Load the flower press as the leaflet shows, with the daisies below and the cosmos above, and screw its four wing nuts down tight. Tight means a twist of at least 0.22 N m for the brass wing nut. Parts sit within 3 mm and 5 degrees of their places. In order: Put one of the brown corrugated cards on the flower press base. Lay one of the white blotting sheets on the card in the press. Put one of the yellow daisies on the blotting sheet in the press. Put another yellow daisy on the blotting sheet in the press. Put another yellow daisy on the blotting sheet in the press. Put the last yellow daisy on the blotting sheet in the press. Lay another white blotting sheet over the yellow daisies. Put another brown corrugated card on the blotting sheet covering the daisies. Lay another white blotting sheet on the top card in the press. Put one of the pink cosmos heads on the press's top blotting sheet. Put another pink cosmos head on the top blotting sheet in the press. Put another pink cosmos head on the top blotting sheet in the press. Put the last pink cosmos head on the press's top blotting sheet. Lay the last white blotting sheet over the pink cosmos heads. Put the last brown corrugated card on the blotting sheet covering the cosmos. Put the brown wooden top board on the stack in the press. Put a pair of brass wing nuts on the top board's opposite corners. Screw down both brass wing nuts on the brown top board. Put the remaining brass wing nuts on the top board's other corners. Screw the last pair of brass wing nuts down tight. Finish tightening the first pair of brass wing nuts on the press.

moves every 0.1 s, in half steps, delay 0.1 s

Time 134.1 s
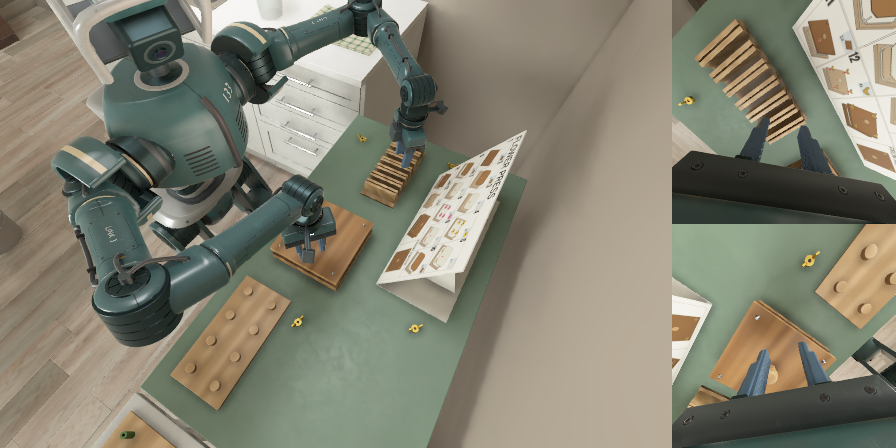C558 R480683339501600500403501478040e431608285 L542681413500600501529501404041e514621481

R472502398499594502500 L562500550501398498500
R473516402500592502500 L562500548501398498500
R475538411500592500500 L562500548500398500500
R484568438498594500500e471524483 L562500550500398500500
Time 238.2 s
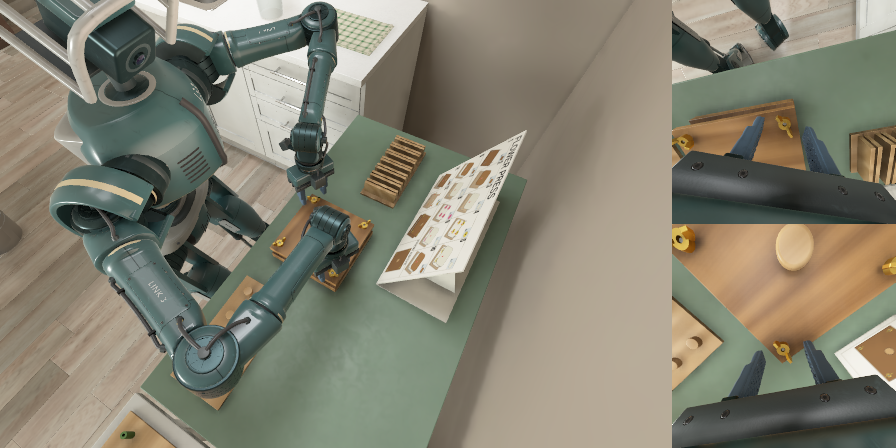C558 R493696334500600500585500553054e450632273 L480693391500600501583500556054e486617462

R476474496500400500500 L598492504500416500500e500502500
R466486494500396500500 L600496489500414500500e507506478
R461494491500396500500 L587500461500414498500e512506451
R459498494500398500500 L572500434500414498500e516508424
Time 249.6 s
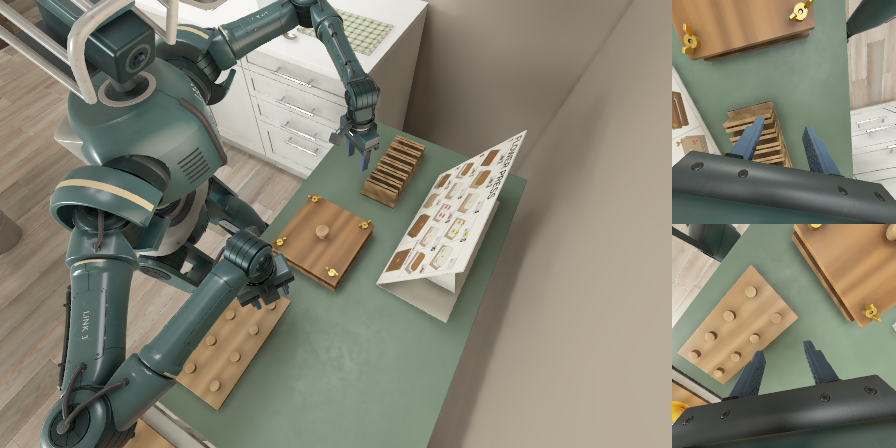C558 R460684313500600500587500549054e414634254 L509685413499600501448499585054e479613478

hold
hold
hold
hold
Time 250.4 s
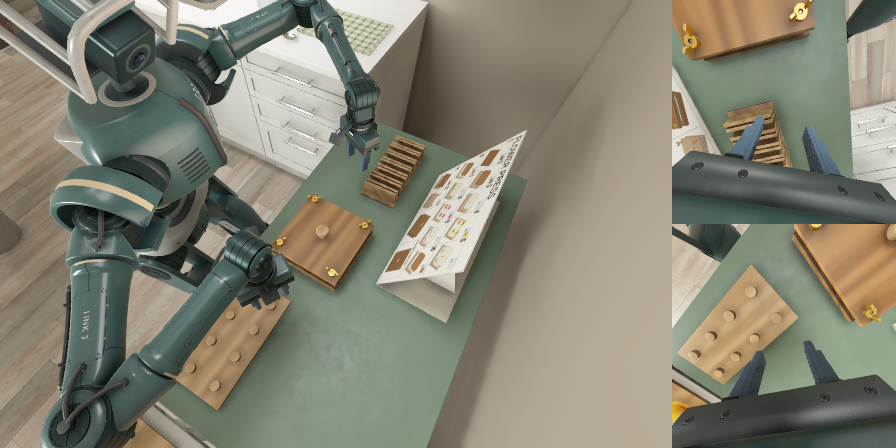C558 R460684313500600500587500549054e414634254 L509685413499600501448499585054e479613478

done
